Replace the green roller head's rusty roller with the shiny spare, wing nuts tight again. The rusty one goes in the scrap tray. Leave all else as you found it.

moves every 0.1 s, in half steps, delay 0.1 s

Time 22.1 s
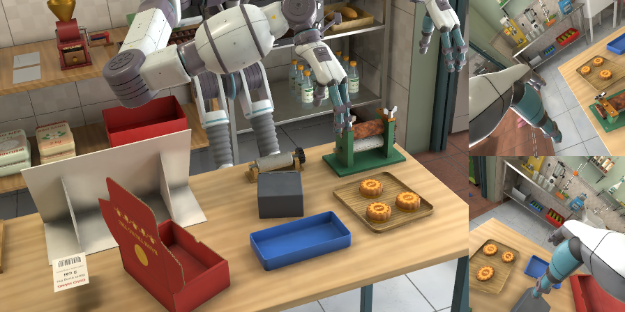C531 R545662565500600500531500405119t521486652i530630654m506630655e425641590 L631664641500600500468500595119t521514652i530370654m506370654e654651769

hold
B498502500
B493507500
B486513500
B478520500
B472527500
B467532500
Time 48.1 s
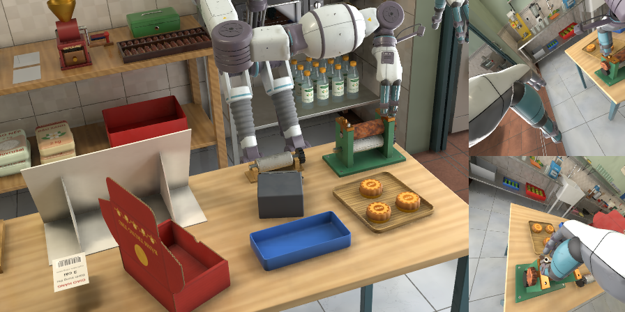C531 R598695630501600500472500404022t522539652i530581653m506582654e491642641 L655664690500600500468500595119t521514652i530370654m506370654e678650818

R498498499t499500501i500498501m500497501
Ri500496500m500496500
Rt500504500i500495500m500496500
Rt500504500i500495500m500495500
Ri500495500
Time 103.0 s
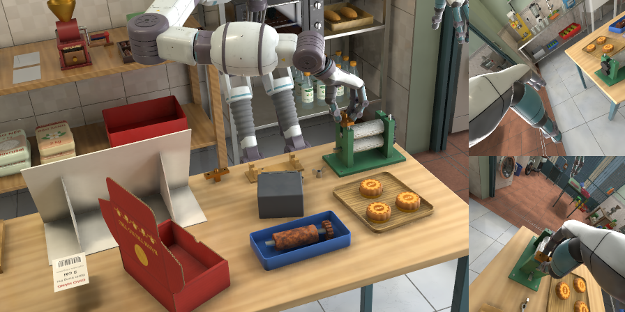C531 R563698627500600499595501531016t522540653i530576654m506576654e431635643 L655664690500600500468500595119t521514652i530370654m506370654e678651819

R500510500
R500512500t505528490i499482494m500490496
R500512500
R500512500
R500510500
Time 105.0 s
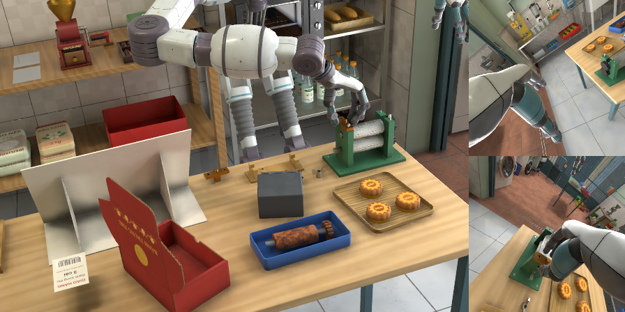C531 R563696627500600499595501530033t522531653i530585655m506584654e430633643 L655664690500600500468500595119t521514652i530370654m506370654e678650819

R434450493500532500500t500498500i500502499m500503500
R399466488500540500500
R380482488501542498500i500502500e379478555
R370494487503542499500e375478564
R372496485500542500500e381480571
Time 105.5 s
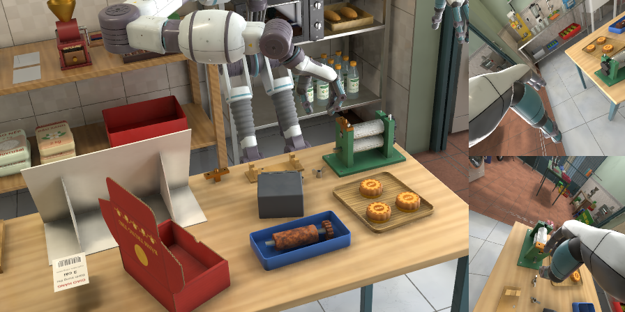C531 R539688625500600499600500498038t522529653i530587654m506587654e404627653 L655664690500600499468500595119t521514652i530370654m506370654e677651819

R372500485500542500500e387488578
R373498488500542500500e394486582
R372500487502542501500e399488586
R372500485502542501500e412488585
R370504485501542503500
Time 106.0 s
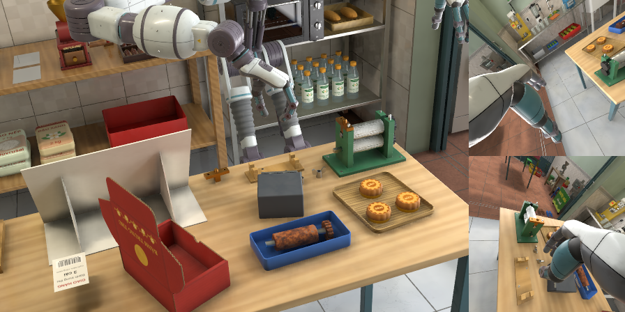C531 R507688621500600500592500462038t522529653i530587655m506587654e378623674 L655664690499600500468500595119t521514652i530370654m506370654e678651819

R372508485499544502500
R374514486499546502500
R378528488500548500500
R390550488500550500500
R411572490500550500500
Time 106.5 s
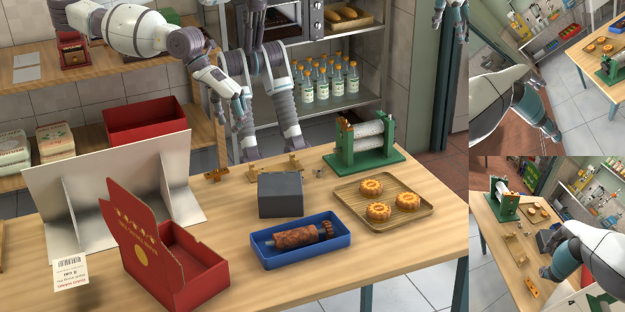C531 R476694618500600500569500428038t522529653i530587655m506587654e361622697 L655664690500600500468500595119t521514652i530370654m506370654e678651819

R448588494499544502500
R479594498499536502500
R500588500499526502500
R504576500499520502500e514516476
R504560501499512502500e513510477
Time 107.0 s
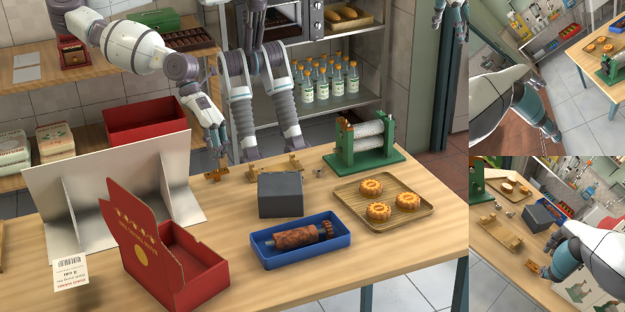C531 R469715617500600500545500411038t522529653i530587655m506587654e362626697 L655664690500600500468500595119t521514652i530370654m506370654e678651819

R502544501
R500528500
R502512501498500499500
hold
hold
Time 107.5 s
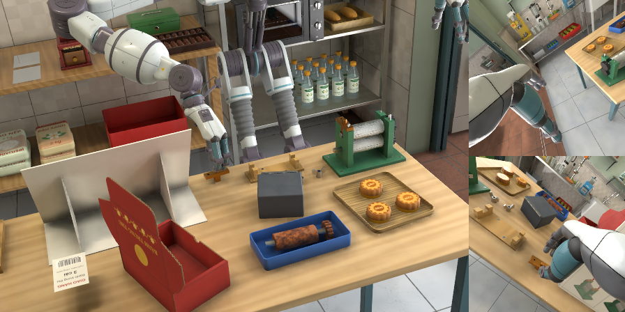C531 R469721617500600499543499410038t522529653i530587655m506587654e363628695 L655664690500600500468500595119t521514652i530370654m506370654e678651819

R500500500
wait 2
R499516502502506501500t500501500i500499500
R499532502502510501500t500505500i500497500m500499500
R501540503500510500500t500502500m500497500
R499536502500504500500i500499500m500499500
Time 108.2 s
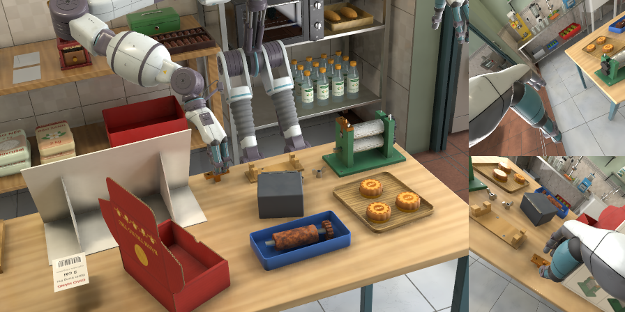C531 R469726617500600500538500408033t522532653i530585655m506586654e364630693 L655664690500600500468500595119t521514652i530370654m506370654e678651819

R499526502t500505499i500496499m500498499
R500516500t500501500i500497500m500498500
R500508500t500503500i500496500m500496500
Ri500497501
R500500500t500502500i500496500m500496500
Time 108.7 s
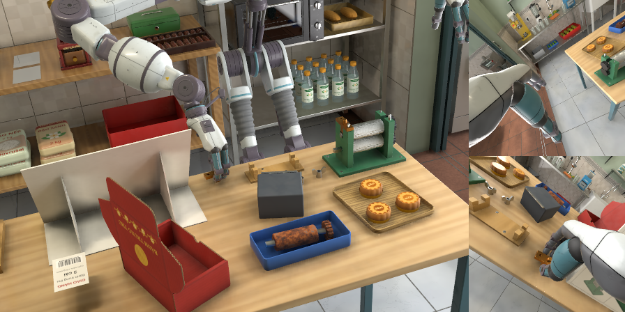C531 R469730617500600500538500408026t522535653i530580655m506582654e365631692 L655664690500600500468500595119t521514652i530370654m506370654e678651819

Rt500502501i500495500m500496501
Rt500503501i500497500m500496501
Rt499503500i500500499m500495500
Ri500501500m500494500
Rt500506498i500494499m500498499
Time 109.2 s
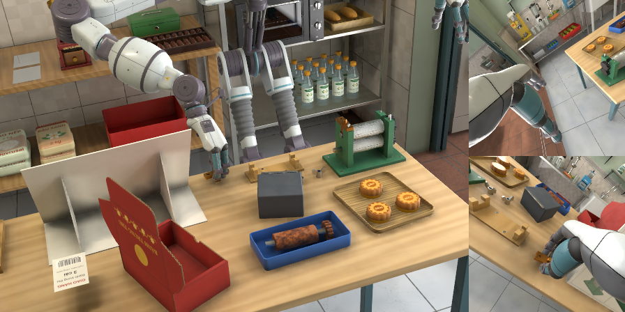C531 R469730617500600500538500408020t522537653i530578654m506577655e365631692 L655664690500600500468500595119t521514652i530370654m506370654e678651819

Rt501513497i500490498m500497498
Rt501519495i500487497m500495497
Ri499489496
R500488500t503525491i499484494m501492496
R500468500500498500500t503528490i499481493m501490496
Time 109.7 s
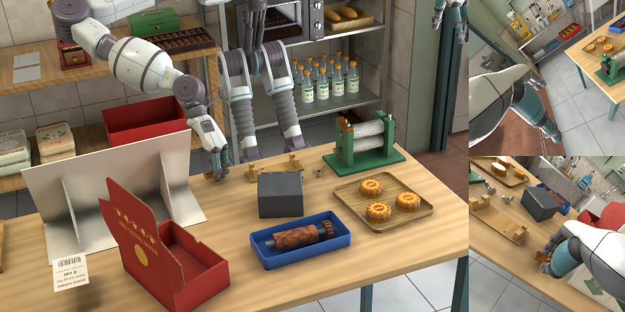C531 R469730617500600500538500408017t521539653i530575655m506576654e365631692 L655664690500600500468500595119t521514652i530370654m506370654e678651819

R501436498500492500500t504530489i500480493m501489496
R500408500500484500500
R502386501500476500500
R504376500500470500500
R525380502500466500500
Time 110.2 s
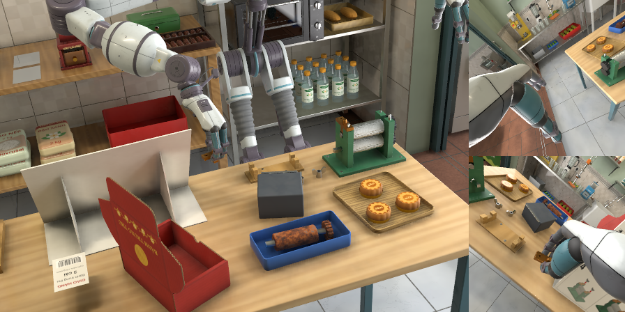C531 R470707617500600500552500415016t522539653i531575655m506576655e360624699 L655664690500600500468500595119t521514652i530370654m506370654e678651819

R557394508500460500500
R590418512503456499500e529486449
R611442514503458499500e547492426
R623462515502460501500
R630480520502462501500
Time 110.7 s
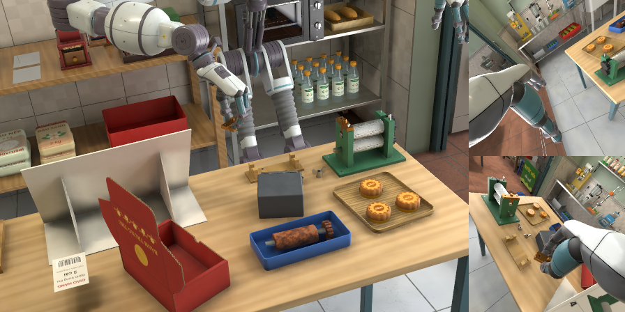C531 R491688621500600500578500437016t522539653i531575655m506576655e368622687 L655664690500600500468500595119t521514652i530370654m506370654e678650818

R630492520500464500500
R630496520501466498500e581506410
R628498519501466498500e589504413
R628498519501466498500e594504417
R630498520500466500500e598510421
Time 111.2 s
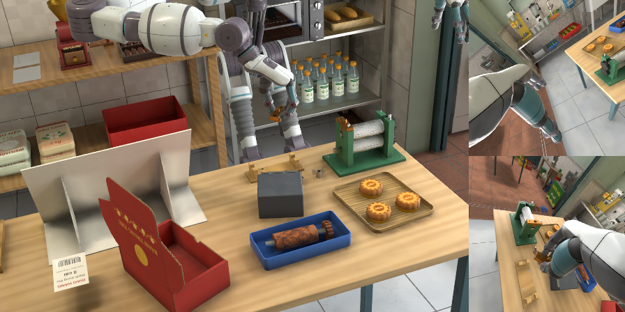C531 R523687625499600500593501464016t522539653i531575655m506576655e389624664 L655664690500600500468500595119t521514652i530370654m506370654e678650818

R629500522498466499500e603508425
R628498519499466497500e609508432
R628498519501466498500e611508437
R628496519501466498500e620510443
R627502521500466500500t505530489i498480492m500489495e624512448
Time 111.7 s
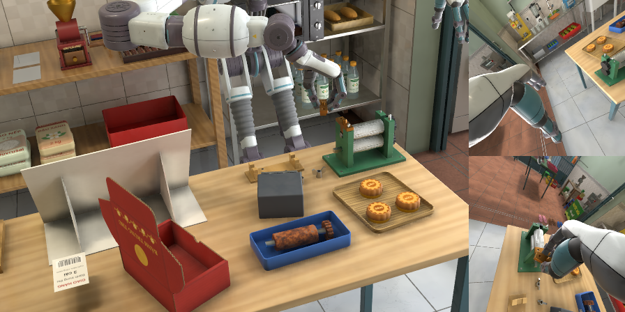C531 R555687630499600500600501493016t522539653i531575655m506576655e418626647 L655664690500600500468500595119t521514652i530370654m506370654e678650818

R626502520498468499500e622514459
R620502518499470497500e621514467
R609504518501472498500e612516474
R597508515501474498500e603516481
R583514514498478499500
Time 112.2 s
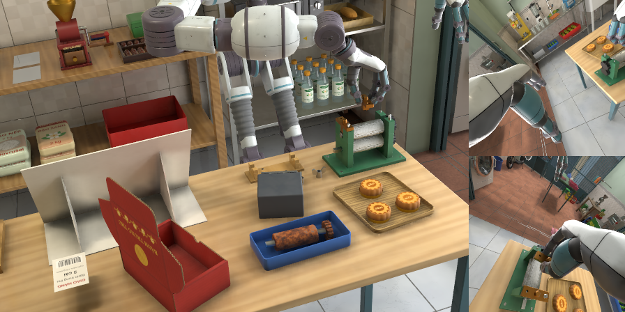C531 R584689635499600501598501520016t522539653i530575655m506576654e448630638 L655665690500600500468500595119t521514652i530370654m506370654e678650818

R565516509498482499500
R542524508500488500500
R520528504501494498500
R504522501499498497500
R498514499
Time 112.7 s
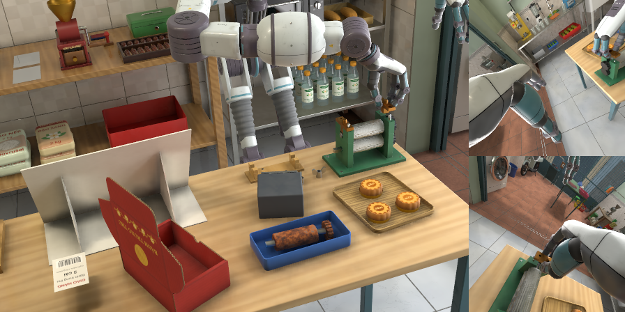C531 R594694637499600500596500529016t522539653i530575655m506575654e458635638 L655664690500600500468500595119t521514652i530370654m506370654e678651819

hold
R500500500
hold
hold
hold
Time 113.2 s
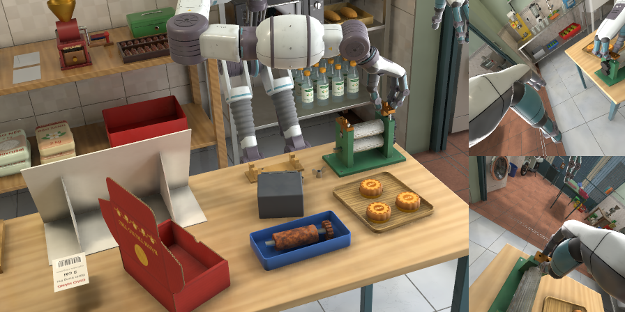C531 R594695636500600500596500529016t522539653i530575655m506575654e458635638 L655664690500600500468500595119t521514652i530370654m506370654e678651819

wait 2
R500498500502498501500
R501500503504496501500
R501502503
R501506503503498499500
R500508500
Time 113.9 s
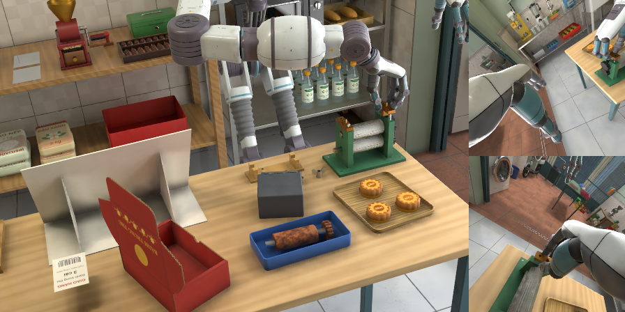C531 R594695637500600502595500531016t522539653i530575655m506575654e459636638 L655664690500600500468500595119t521514652i530370654m506370654e678651819

R499512502502500501500
R500512500
R502512501e502498501
R500512500
R500510500
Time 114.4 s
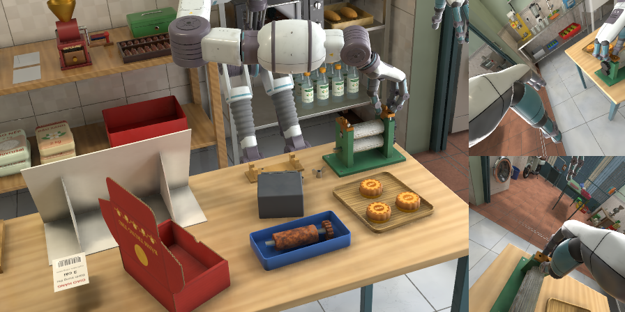C531 R595698637499600502595500531016t522539653i530575655m506575654e459637638 L655664690500600500468500595119t521514652i530370654m506370654e678650819

R499512502
R500510500
R500512500
R500514500
R500508500
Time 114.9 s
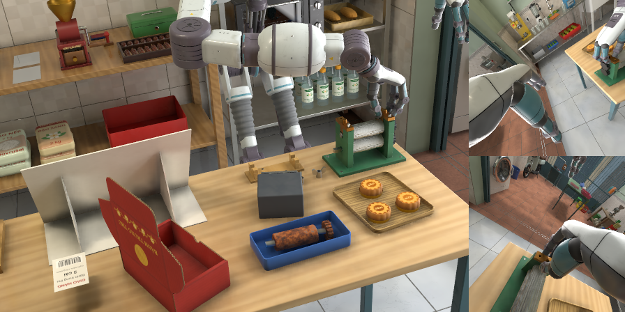C531 R594701637499600503595500531016t522539653i530575655m506575654e460639638 L655664690500600500468500595119t521514652i530370654m506370654e678650819

Rt504530489m500491497
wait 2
R498502499t503523492i500484494m501493497
Rt501508498i500495498m500498499
R500500500t500499500i499500500m500501500
Ri499500500
Rt500499500i500501500m500501500
hold
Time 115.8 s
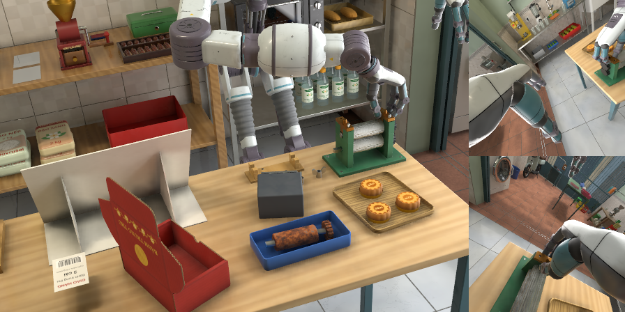C531 R594701637499600503595500531021t522536653i529577655m505577655e460639638 L655664690500600500468500595119t521514652i530370654m506370654e678650819

R498496499t500498500i500503500m500503500
R500488500i500502500m500502500
R500466500500502500500t500495500i500505500m500505500
R494444498500510500500t500499500i500501500m500501500e487464495
R466438482498534499500t500497500i500504500m500504500e448446496
R432448466498556499500t500499500e409442502
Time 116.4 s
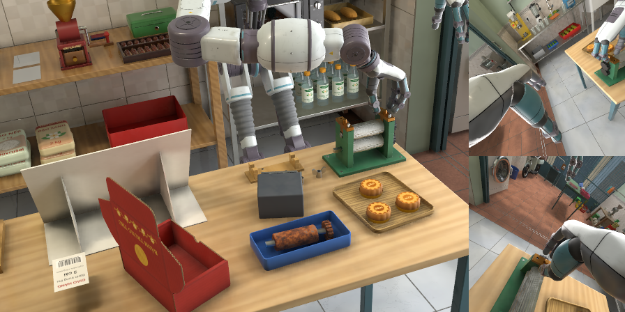C531 R594694637499600502596500526028t522533653i530581655m505581655e456633638 L655664690500600500468500595119t521514652i530370654m506370654e678651819

R398468453500570500500e381450513
R382484446500574500500
R377496440500576500500
R379506441499578502500
R385516443499578502500e408502532
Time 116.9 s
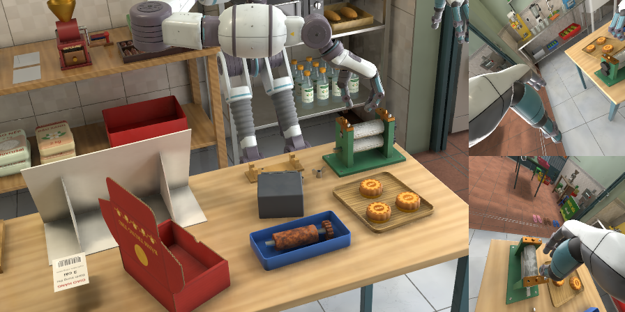C531 R567688624501600502594500465032t522532653i529584655m505584655e426625643 L654664690500600500468500595119t521514652i530370654m506370654e677651819

R393532449499580502500e428512529
R411556458499582504500e458528520
R433578469499580504500e490544509
R464598481499572504500e520558497
R488606493499562504500e542564491
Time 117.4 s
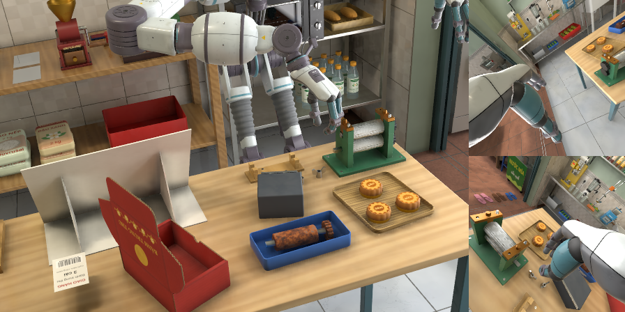C531 R545700613501600501550500414032t522532653i529584655m505584655e417633648 L654664690500600500468500595119t521514652i530370654m506370654e678651819

R502598501499548504500e549560490
R501586503497538503500e546554493
R501566503497524503500
R501552503499512504500
R500532500
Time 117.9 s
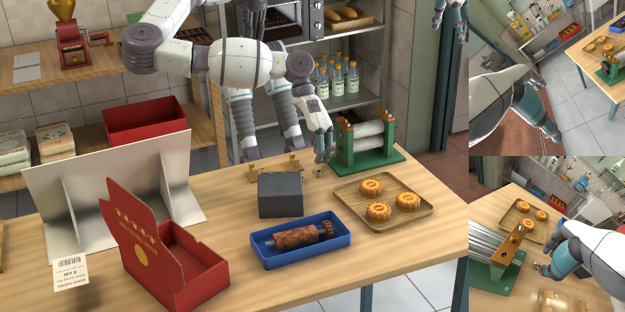C531 R544720612501600500518500402032t522532653i529584655m505584655e425645647 L655664690500600500468500595119t521514652i530370654m506370654e678650818

hold
R502504501500500500500
hold
hold
hold
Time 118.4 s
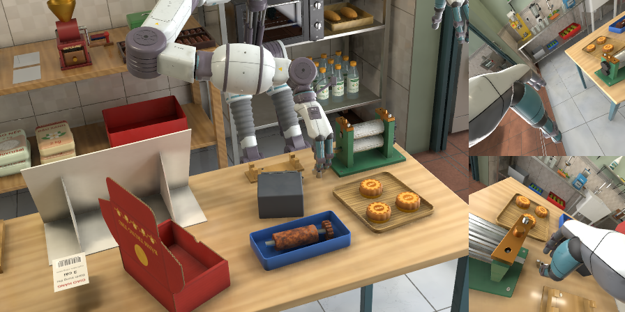C531 R544724612500600500517500401032t522532653i529584655m505584655e426646647 L655664690500600500468500595119t521514652i530370654m506370654e678651819

R501516503500498500500t500503500i500497500m500497500
R502530505498496499500t500504499i500497499m500498499
R500540504500496500500t500502500i500498500m500498500
R500534500t500504500i500496500m500496500e501510503
R500524500i500496500m500495500
R500516500t500504500i500494500m500494500
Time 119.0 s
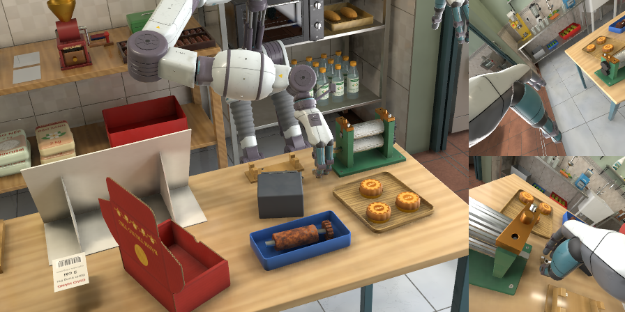C531 R544731613500600500519500402023t522536653i529580655m505580655e427649647 L655664690500600500468500595119t521514652i530370654m506370654e678650819

Rt499504500i500495500m500495500
Rt499504500i500495500m500495500
Rt500504500i500494500m500494500
Rt500504500i500494500m500494500
Rt500504500i500494500m500494500
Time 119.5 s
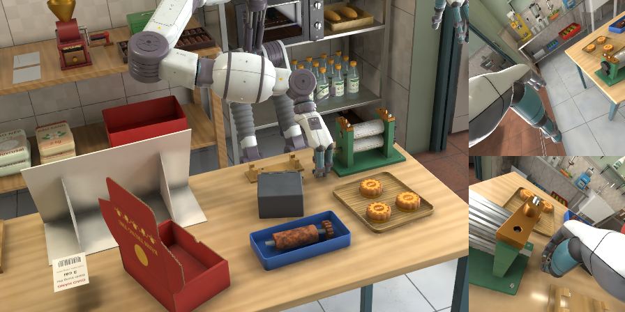C531 R544732613500600500519500402009t521542653i529571655m505571655e426650647 L655664690500600500468500595119t521514652i530370654m506370654e678650819

Rt500499500i500494500m500500499
Rt500504499i500497499m501498499
Rt501510497i500496498m501497498
hold
hold
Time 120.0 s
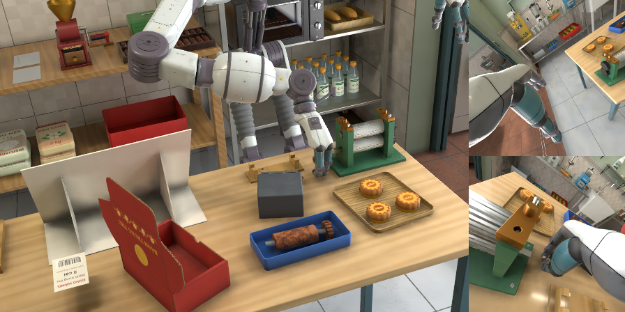C531 R544732613500600500519500402005t521543653i530568655m506570655e426650648 L655664690500600500468500595119t521514652i530370654m506370654e678651819

R500480500500498500500i500495498m500495498
R500456500500496500500
R501424498498488499500t501510497e481456494
R502406501500480500500e474442496
R502388501500472500500e468432498
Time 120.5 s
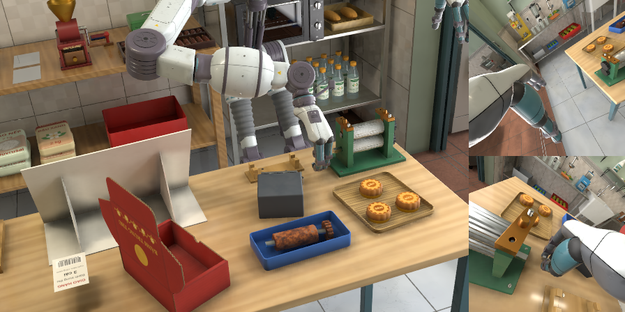C531 R544722613500600499524499403005t522544653i530568655m506570655e423643647 L655664690500600500468500595119t521514652i530370654m506370654e678651818

R504380500500466500500e465430501
R523384507502458501500t501511497i500494498e480434496
R546392514502454501500t501512497i500493498m500494498e499440491
R576414524502452501500e533454481
R597442532502454501500e557468476
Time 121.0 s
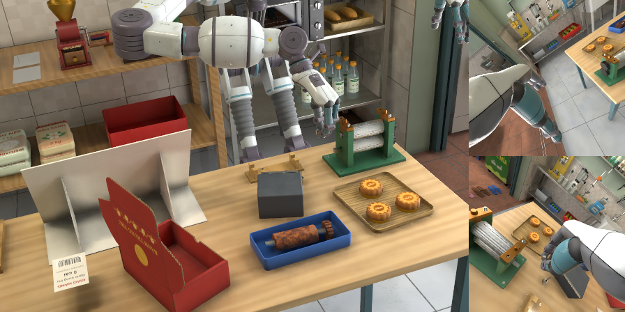C531 R550694615500600499555499416004t522544653i530567655m505570655e421628645 L654664690500600500468500595119t521514652i530370654m506370654e678650819

R612468538503456499500t501512496i499493497e580484472
R616482538501460498500e588492473
R612496536501462498500e590500476
R605498534501466498500e585502480
R593500531501472498500e579502486
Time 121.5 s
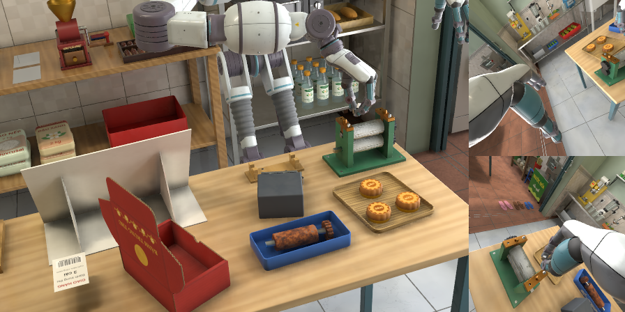C531 R577688624499600500581500441004t522544653i530567654m505569655e443625639 L655664690500600500468500595119t521514652i530370654m506370654e678650818

R581502528499476497500e571504490
R568506523499478497500e559506493
R555510520501482498500e549510496
R539512511501488498500
R519518507t501510497i500495498
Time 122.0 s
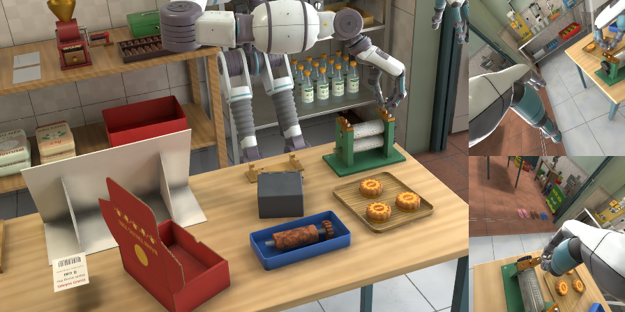C531 R595689630500600500591500458004t522544653i530567654m505569655e457626637 L655664690500600500468500595119t521514652i530370654m506370654e678650819

R507516503500498500500t501509498i500496499m501495498
R502506501
hold
Ri500495498
hold
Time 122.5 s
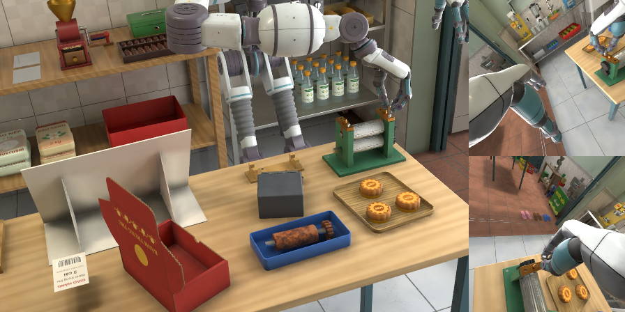C531 R597692631500600500591500459005t522544654i530568655m506570655e458628637 L655664690500600500468500595119t521514652i530370654m506370654e678650819

hold
R500502500498500499500
R499508502494500498500
R499512502490500498500
R499512502
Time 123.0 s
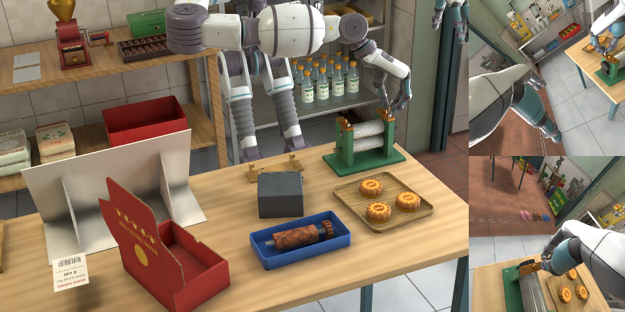C531 R597693631501600497591498459005t522544654i530568655m506570655e458629637 L655664690500600500468500595119t521514652i530370654m506370654e678651819

R500510500
R500510500
R500508500
R499506502
Rt501511496m500494497
